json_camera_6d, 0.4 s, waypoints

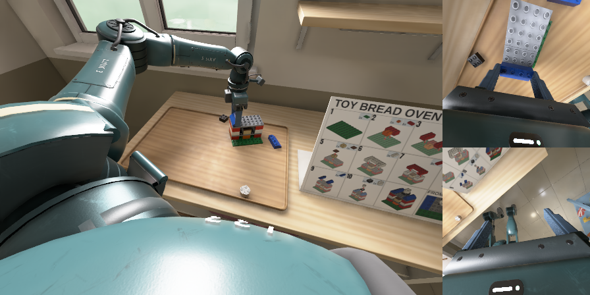R 438 87 145, 0 67 74, 77 48 -43, 110. L 57 -118 638, 0 68 73, 14 73 -67, 62. Base. Head 40 48. Camera 496, 0 -67 -74
{"right": {"position": [0.438, 0.087, 0.145], "rotation": [0.642, -0.567, 0.516, 0.767, 0.475, -0.431], "gripper": 0.110}, "left": {"position": [0.057, -0.118, 0.638], "rotation": [0.990, -0.104, 0.091, 0.139, 0.727, -0.673], "gripper": 0.062}, "base": [0.000, 0.000, 0.000], "head": [0.697, 0.833]}

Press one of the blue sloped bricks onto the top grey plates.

{"right": {"position": [0.438, 0.086, 0.147], "rotation": [0.641, -0.566, 0.517, 0.767, 0.474, -0.432], "gripper": 0.110}, "left": {"position": [0.057, -0.105, 0.652], "rotation": [0.990, -0.106, 0.094, 0.141, 0.726, -0.673], "gripper": 0.054}, "base": [0.000, 0.000, -0.001], "head": [0.697, 0.833]}
